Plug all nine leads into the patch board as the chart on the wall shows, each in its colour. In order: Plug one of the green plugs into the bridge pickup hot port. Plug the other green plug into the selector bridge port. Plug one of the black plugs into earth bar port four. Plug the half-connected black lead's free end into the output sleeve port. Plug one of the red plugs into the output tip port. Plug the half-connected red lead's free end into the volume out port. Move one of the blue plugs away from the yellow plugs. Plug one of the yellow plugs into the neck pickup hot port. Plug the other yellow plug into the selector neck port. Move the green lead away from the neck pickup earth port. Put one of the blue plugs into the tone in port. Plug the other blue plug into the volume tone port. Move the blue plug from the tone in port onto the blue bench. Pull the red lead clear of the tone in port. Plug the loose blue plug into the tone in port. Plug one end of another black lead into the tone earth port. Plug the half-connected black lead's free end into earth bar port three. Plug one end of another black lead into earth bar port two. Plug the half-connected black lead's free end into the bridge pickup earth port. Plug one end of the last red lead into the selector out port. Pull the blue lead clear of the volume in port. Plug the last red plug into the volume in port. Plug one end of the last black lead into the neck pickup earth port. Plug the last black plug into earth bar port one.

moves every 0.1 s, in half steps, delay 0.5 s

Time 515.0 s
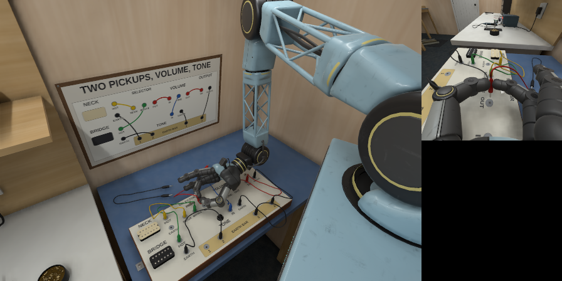C536 R493659378424534445442500581002t500485659i530595676m500511661r470595676e538520422

R500510500
Rt500520487m500470478
hold
hold
hold
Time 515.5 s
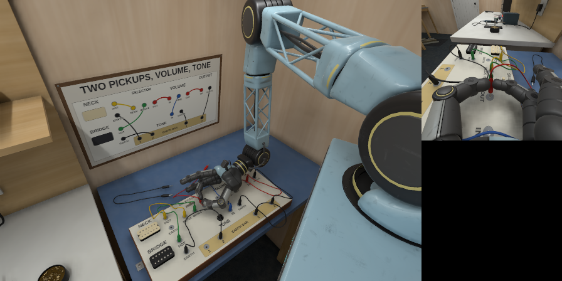C536 R494663379424535445442500581002t500485659i530595676m500511661r470595676e538523422

R502502501
R503498502
hold
R503500502
R503506502
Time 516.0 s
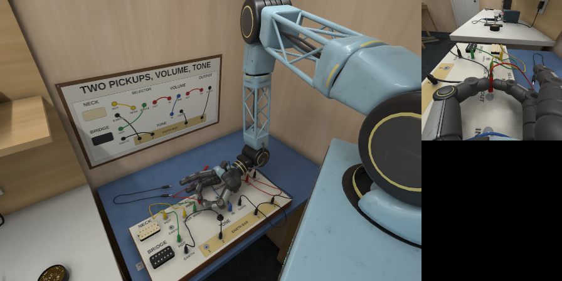C536 R494663379424536446442500581002t500485660i530595676m500511661r470595676e538523422

R503508502
R503508502
hold
Rt500521485
hold
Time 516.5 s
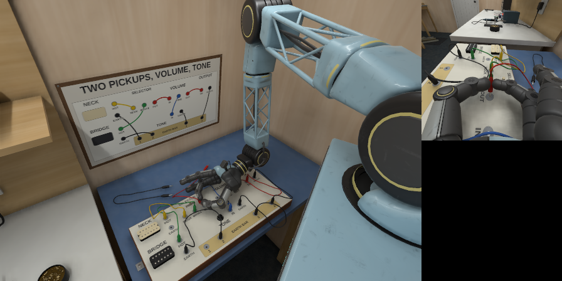C536 R494663379424536446442500581002t500485660i530595676m500511661r470595676e538523422

hold
R503502502
R507500504
R510498506499500502500
R514498508502500497500
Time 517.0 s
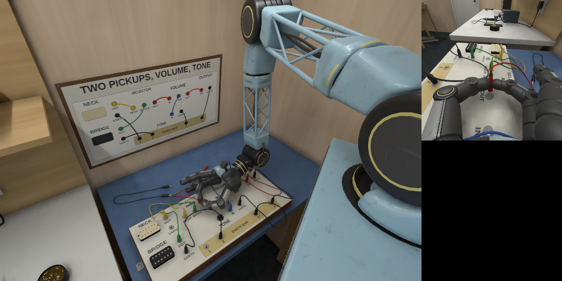C536 R494663379424536446442500581002t500485660i530595676m500511661r470595676e538523422

R515498510506500490500e486472492
R514500508511500483500e472458485
R507504504514500481500t500522482m500472480
R500502500513498482500t500519486m500476484
R500502500508498486500
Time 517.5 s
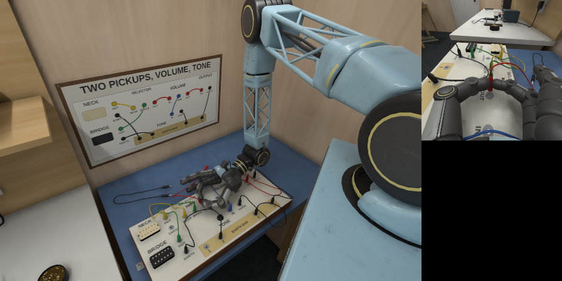C536 R495663379425538446442500581002t500485661i530595676m500510661r470595676e538521422

R500500500504500493500
hold
hold
hold
Rt500516488i500495502m500480486r500494502
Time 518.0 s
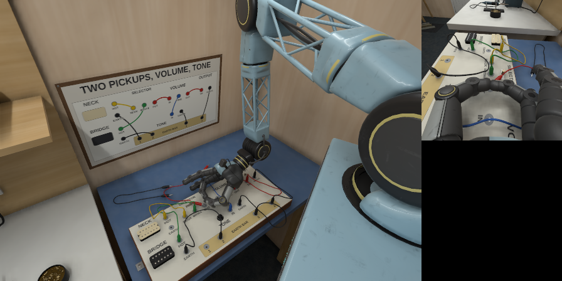C536 R497663381431553450441500581000t500488659i530595676m500505657r470595676e532511418

Rt500512491i500491504m500485491r500491504
Rt500508493i500491503m500491494r500491503
Rt500504495i500491503m500496498r500491503
Rt500500497m500503501r500493502
Rt500499498i500507497m500503502r500507497
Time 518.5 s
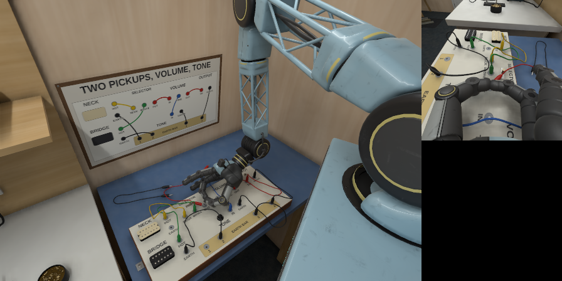C536 R497664381432554451442500581000t500488659i530595676m500505657r470595676e532511418

Ri500516493m500503502r500517493
Ri500520491r500521491
Rt500505497i500517492m500493496r500518492
Rt500513492i500510495m500482488r500510495
Rt500517489i500501500m500476482r500500499
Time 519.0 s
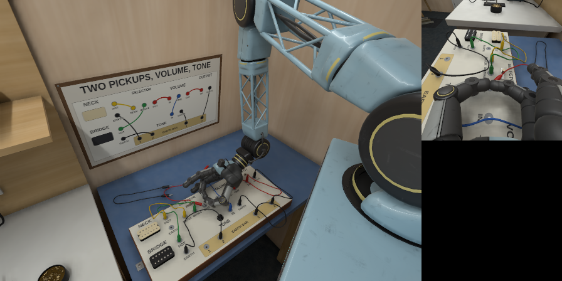C536 R497664381432554451442500581000t500486658i530583681m500506657r470582681e531511418

R498504496t500512492i500492505m500482487r500492505
R497508493t500507495m500488492r500492504
R496512495t500503498i500491504m500493496r500491504
R498514499t500500499i500491504m500499499r500491504
R500516500t500496501i500492503m500505502r500491504
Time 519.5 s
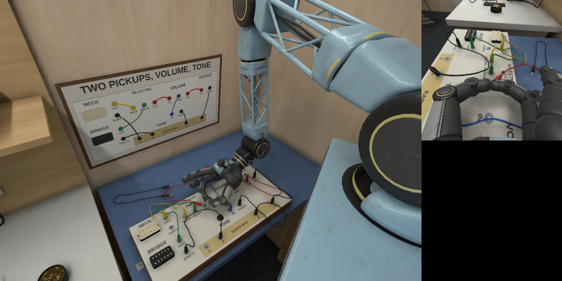C536 R497664381432554451442500581000t500488656i530606670m500505657r470606670e531511418

R501514498i500499500r500499500
Ri500509496r500509496
R500502500t500506497i500514493m500491495r500515493
Rt500497502i500530480m500505502r500531480
Rt500500502m500502503r500525483
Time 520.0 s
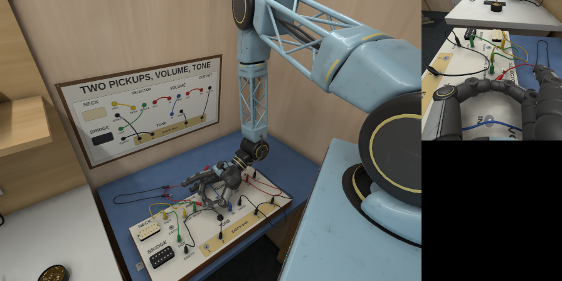C536 R496666380432554451442500581000t500487656i530593677m500506657r470593677e531514419

Rt500501502m500501503
Rm500498501
Rt500503500m500497500
Rt500504500m500496500
Rm500496500
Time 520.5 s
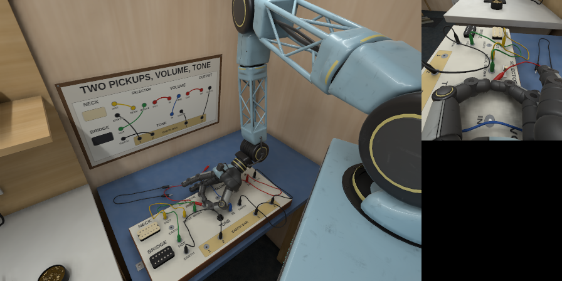C536 R497668380432555451442500581000t500486656i530608670m500507657r470608669e531515419

Rt500504500m500495500
Rt500504499
Rt500505499
Rt500507495i500499502m500488492r500498501
Rt500513491i500496504m500478484r500495504
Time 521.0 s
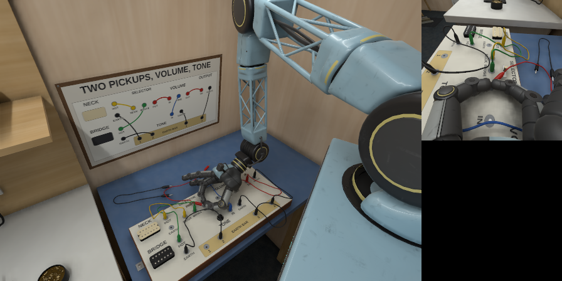C536 R496668380432555451442500581000t500488658i530624657m500508661r470625657e531515419

Rt500509494i500493506m500486490r500493506
Rt500512492i500493506m500482487r500492506
Rt500513492i500492506m500480486r500492506
Rt500512492i500492506m500482487r500492506
Rt500513492i500492506m500480486r500492505
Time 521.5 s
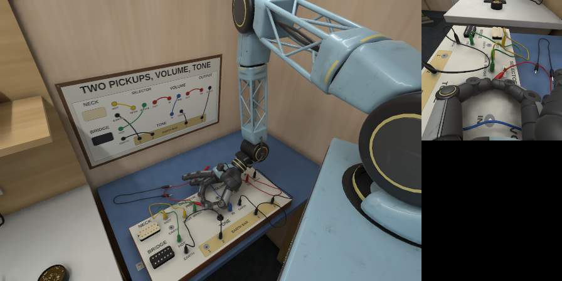C536 R497668380432554451442500581000t500489659i530624657m500507661r470623658e531515419

Rt500513491i500492505m500479485r500492505
Ri500495503
Rr500494503
Ri500496502
Rt500510493i500492505m500483488r500491504
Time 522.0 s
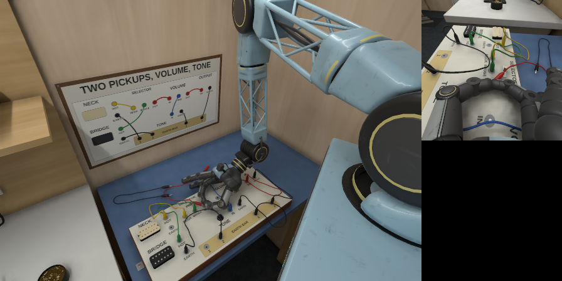C536 R496668380432554451442500581000t500490658i530612667m500507660r470612667e531515419

Rt500507495i500492505m500487491r500491504
Rt500504496i500491504m500491493r500491504
Rt500502498i500491504m500495496r500491504
Rt500500499i500493503m500498498r500492503
R500492500t500498499i500504499m500501498r500503499
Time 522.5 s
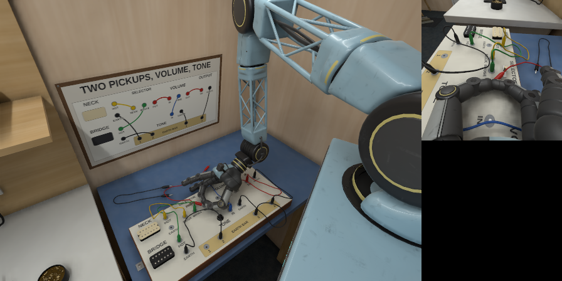C536 R496668380432554451442500581000t500490658i530606671m500507660r470602672e531515419

R502480501t500493500i500517491m500508500r500521490
R507460504t500489501i500526484m500512500r500531483
R510442506i500521486m500511501r500520488e498442485
R507446511502496497500i500513490r500515489e488440478
R500460514504490493500i500509493r500509492
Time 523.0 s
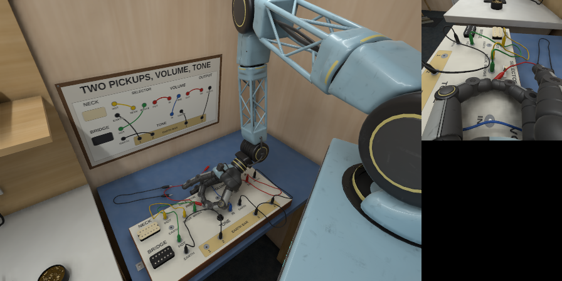C536 R496668380432554451442500581000t500489657i530592678m500508660r470589678e531515419

R496464526507484488500t500499500
R498458537513478482500r500502498
R498464548517474480500t500501500m500499500r500503497
R497478557520472479500r500503497
R496490563522474480500r500505496
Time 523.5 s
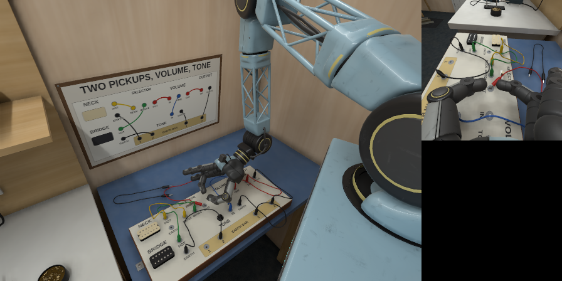C536 R498657382433556451441500580019t500478658i530619662m500520660r470621661e530501414

R498496564523474482500r500503497e438474452
R499498563523474482500
R499498563525472483500r500505496
R498498564525474483500r500505496
R500498564527474484500
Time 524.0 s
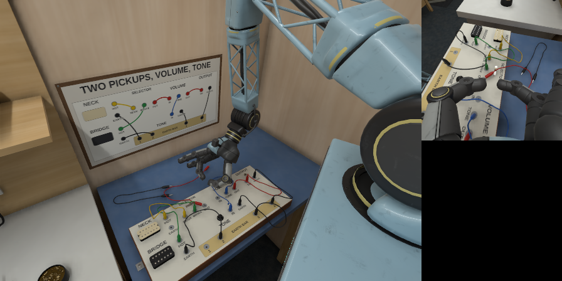C536 R498649394454572448425500567019t500478658i530624657m500520660r470620661e517486402

R499500563528474485500r500503497
R497500562529474487500
R500500561528474489500e463496465
R501500562530474490500e463498465
R501508559530474490500e471502475
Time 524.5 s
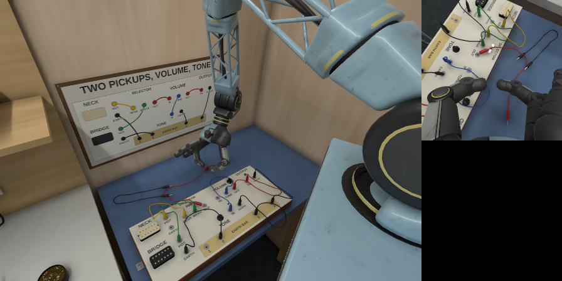C536 R498649410476587457412500548018t500478658i530624657m500520660r470623659e504483392

R500518557530474493500e478508486
R502530553529474495500e484514495
R503536544528474494500e490516501
R502532532524480496500e497512505
R502522520517486499500e502508508
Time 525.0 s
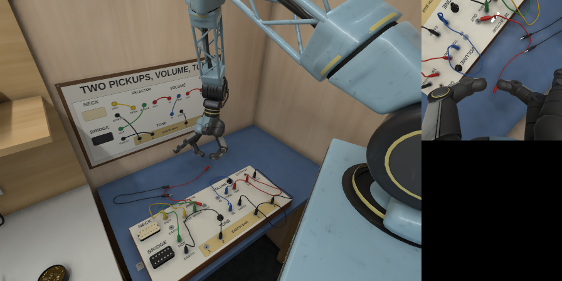C536 R499649425492596474404499528018t500478658i530624657m500520660r470625657e497482385

R502512508e503504507
R501506503e502504504
Re502500501
hold
R500500500
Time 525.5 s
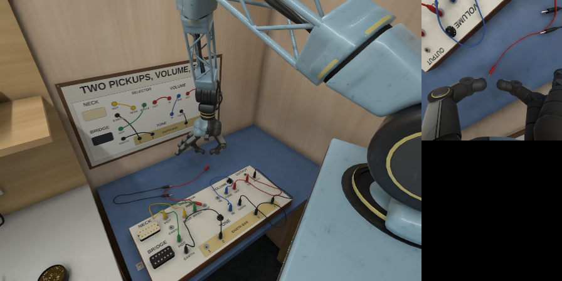C536 R499656439500600497400500506018t500478658i530624657m500520660r470625657e494486385

R498512499500512500500
R495524497500526500500
R493536493500534500500
R492542495500536500500
R494548494500536500500
